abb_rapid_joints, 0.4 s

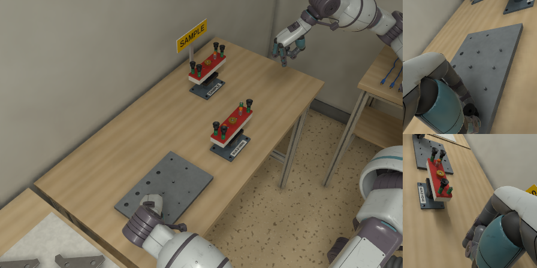R joints 126 42 -62 110 94 -80 11, 680 -36 238, 0 0 -100, 52 86 0, 0, tips 29 54 100, 26 60 154, 9 55 93. L joints -14 82 58 89 113 -70 -47, 601 691 44, 3 -2 -100, -80 60 -4, 7, tips 21 -37 153, 24 -75 155, 9 -54 81. Torso joints 283. Camera 92 997 1123, 47 -47 -75, -71 -71 0
T_ROB_R: MoveAbsJ [126.4,41.7,-62.0,109.9,93.6,-80.0,10.9], vmax, fine, tool0;
T_ROB_R: g_MoveTo 0.0;
T_ROB_R: Set_thumb [29.4,54.5,100.0];
T_ROB_R: Set_index [25.9,60.2,153.9];
T_ROB_R: Set_middle [8.6,54.5,93.0];
T_ROB_L: MoveAbsJ [-14.1,82.3,58.5,89.1,113.0,-70.1,-47.4], vmax, fine, tool0;
T_ROB_L: g_MoveTo 6.9;
T_ROB_L: Set_thumb [21.5,-37.3,152.6];
T_ROB_L: Set_index [24.1,-75.0,154.7];
T_ROB_L: Set_middle [9.0,-54.3,80.8];
Set_torso [282.6];

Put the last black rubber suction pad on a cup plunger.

T_ROB_R: MoveAbsJ [126.4,41.7,-62.0,110.0,93.6,-80.0,10.9], vmax, fine, tool0;
T_ROB_R: Set_thumb [29.6,55.0,100.6];
T_ROB_R: Set_index [26.1,58.9,153.5];
T_ROB_R: Set_middle [8.3,54.1,92.5];
T_ROB_L: MoveAbsJ [-13.7,82.3,59.0,89.1,112.7,-71.0,-46.9], vmax, fine, tool0;
T_ROB_L: g_MoveTo 0.0;
T_ROB_L: Set_thumb [22.3,-45.5,150.5];
T_ROB_L: Set_index [25.5,-65.8,151.9];
T_ROB_L: Set_middle [9.0,-55.3,78.8];
